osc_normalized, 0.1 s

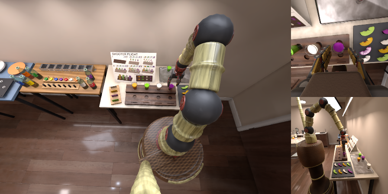R 453 -267 153, 2 2 -100, -45 -89 -3, 64. Camera 36 166 1020, 40 -16 -90, -37 -93 0

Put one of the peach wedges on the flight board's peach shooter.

[-0.044, -0.056, -0.004, 0.099, -0.022, -0.200, -0.30]
